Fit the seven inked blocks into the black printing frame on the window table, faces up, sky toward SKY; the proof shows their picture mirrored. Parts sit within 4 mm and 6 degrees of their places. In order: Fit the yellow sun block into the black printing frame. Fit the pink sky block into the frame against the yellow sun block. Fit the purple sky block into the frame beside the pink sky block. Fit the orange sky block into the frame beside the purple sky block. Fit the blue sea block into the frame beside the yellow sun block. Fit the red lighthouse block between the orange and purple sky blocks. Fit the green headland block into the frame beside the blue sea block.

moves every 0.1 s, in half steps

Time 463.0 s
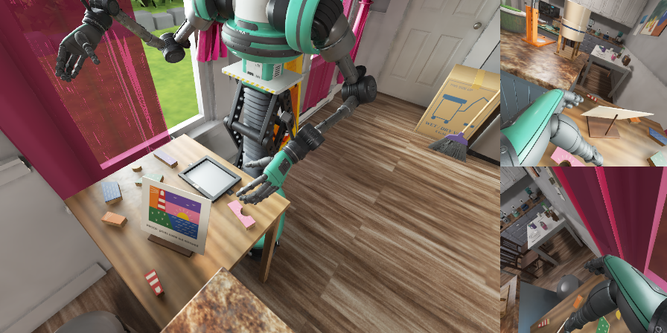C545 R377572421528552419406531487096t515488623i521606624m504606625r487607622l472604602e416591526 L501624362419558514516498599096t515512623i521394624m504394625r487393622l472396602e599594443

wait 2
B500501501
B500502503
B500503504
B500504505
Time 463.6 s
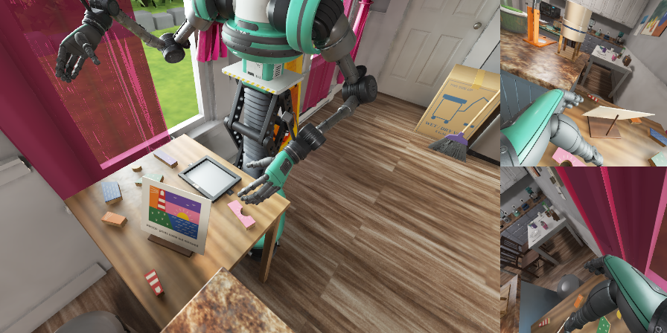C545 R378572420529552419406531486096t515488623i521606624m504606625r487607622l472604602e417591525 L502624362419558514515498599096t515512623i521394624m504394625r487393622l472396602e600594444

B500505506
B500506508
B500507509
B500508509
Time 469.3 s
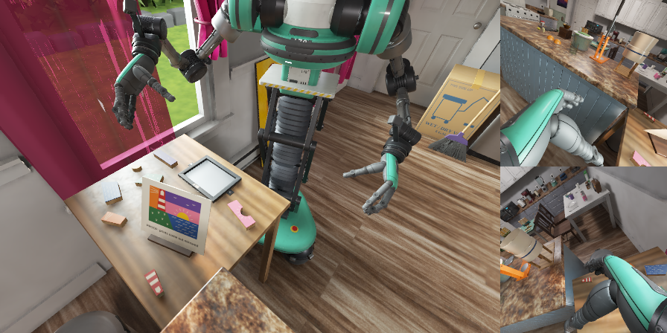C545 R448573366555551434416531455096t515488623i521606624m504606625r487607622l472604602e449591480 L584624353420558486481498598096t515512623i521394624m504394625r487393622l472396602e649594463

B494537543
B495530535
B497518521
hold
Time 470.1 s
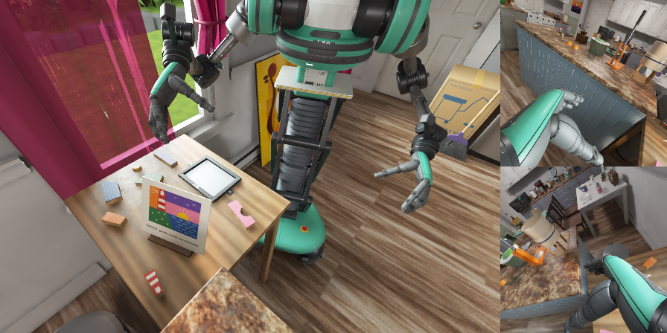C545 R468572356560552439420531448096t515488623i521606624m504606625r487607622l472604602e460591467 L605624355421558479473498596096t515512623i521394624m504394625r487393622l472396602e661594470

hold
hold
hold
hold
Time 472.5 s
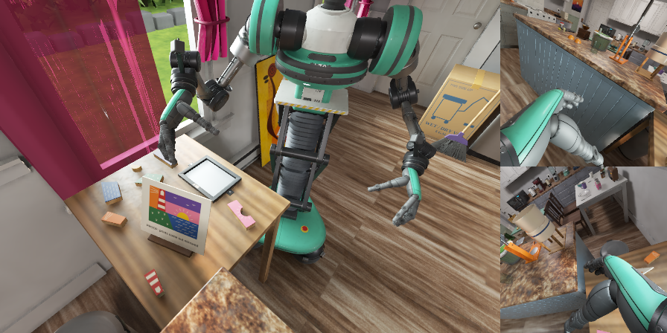C545 R469588356560552439420531448096t515488623i521606624m504606625r487607622l472604602e468612462 L606640355421558479473498596096t515512623i521394624m504394625r487393622l472396602e660611470

E372500
E382500
E408500
E444500
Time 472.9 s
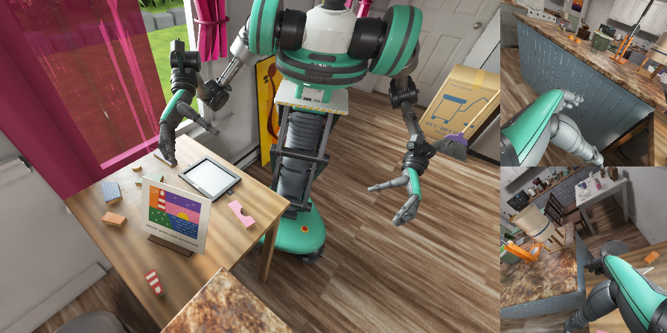C545 R469588356560552439420531448096t515488623i521606624m504606625r487607622l472604602e468612462 L606640355421558479473498596096t515512623i521394624m504394625r487393622l472396602e660611470

hold
hold
hold
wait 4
Ri499500500m500491500r500498500
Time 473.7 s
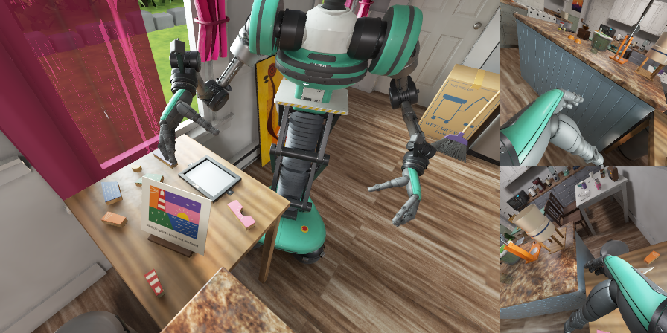C545 R469588356559552439420531448096t515488623i521606624m504606625r487607622l472604602e468612462 L606640355421558479473498596096t515512623i521394624m504394625r487393622l472396602e660611470

Ri497500500m500470494r500475500l501490505
Ri495500500m501448474r501445484l504460505
Ri495500500m502450454r502441459l507438483
Rm502471458r502463446l506449456
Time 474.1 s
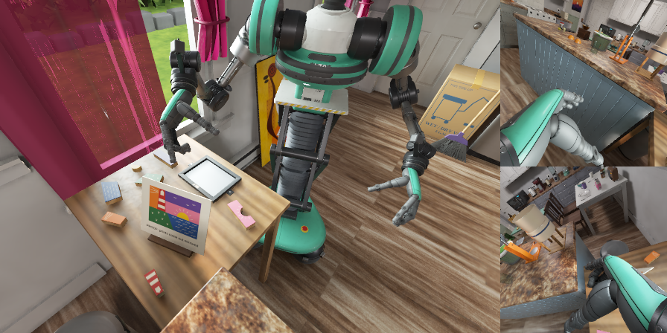C545 R469588356559552439420531448076t515488623i516605624m505553599r488552604l476562606e468612462 L606640355421558479473498596096t515512623i521394624m504394625r487393622l472396602e660611470

Rr501488463l503477457
Rl500498474
Rm500499498r500501497l500500494
Rm500500499r501500498l501500498
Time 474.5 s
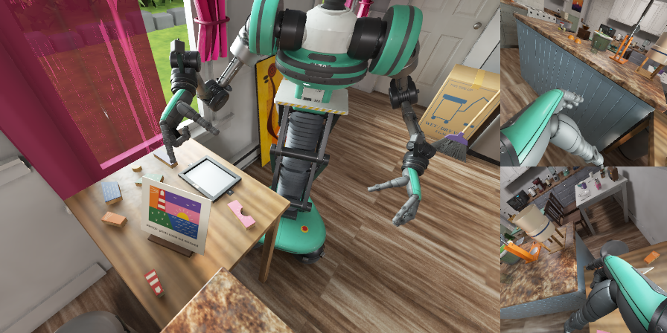C545 R469588356559552439420531448072t515488623i515605624m506544575r490540567l478539562e468612462 L606640355421558479473498596096t515512623i521394624m504394625r487393622l472396602e660611470

R490504510505496504500t500505502i500489502l501500498
R467510525513486513500t500510502i500484502r500500499
R446524541519480518500t500511501i500485501
R433540551521476522500t500512500i500489500
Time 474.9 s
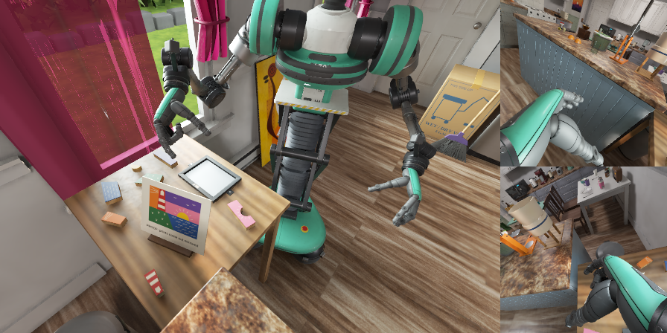C545 R463591361560561448422529444055t515497625i515590626m506544575r490540566l479539560e463610465 L606640355421558479473498596096t515512623i521394624m504394625r487393622l472396602e660611470

R429552556522476523500t500510500i500489500
R429556556520476523500t500511500i500489500
R432558556518476525500t500511500i500489500
R432560556517476527500t500510500i500495500
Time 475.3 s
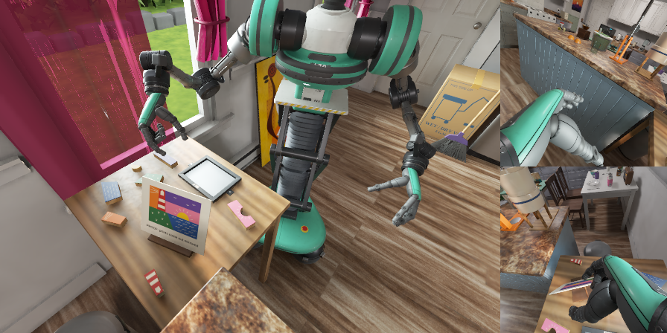C545 R448603373556577468428525435035t515510625i515577626m506544575r490540566l479539560e458606475 L606640355421558479473498596096t515512623i521394624m504394625r487393622l472396602e660611470

R433562554517478527500t500510500i500496500
R433562554517478527500t500501499i500495499
R435562555516476528500t501514498i502481496m500500498r500500498l500501498
R435562555513476528500t500502500i500499500m500500499r500500501l500501500
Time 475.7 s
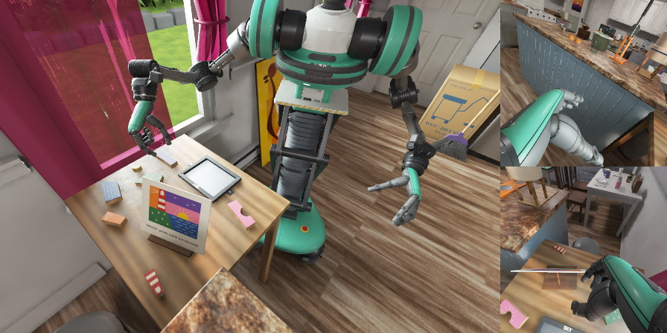C545 R434617386543589487436520426021t515519624i516568624m506544574r490540565l479539560e456602484 L606640355421558479473498596096t515512623i521394624m504394625r487393622l472396602e660611470

R435562555512476530500t500509499i500495499r501500500l500500499
R435562555512476530500t499497501i499510502m500500501r500500501l500500501
R436564557510478529500i499506501
R436564557509478530500
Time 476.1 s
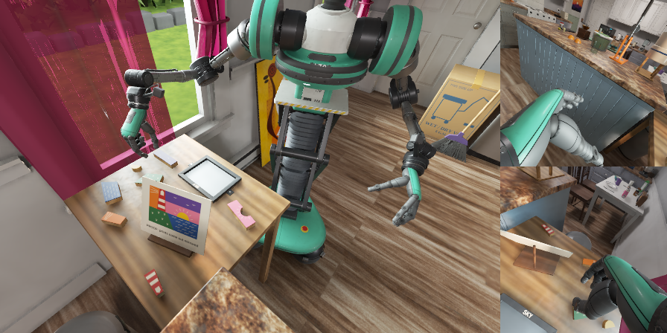C545 R419630398525597500446514417020t515522624i515571625m506544574r490540566l479539560e456601492 L606640355421558479473498596096t515512623i521394624m504394625r487393622l472396602e660611470

R436564557506476531500
R436564557506476531500
R438566558506476531500
R439568556503476531500
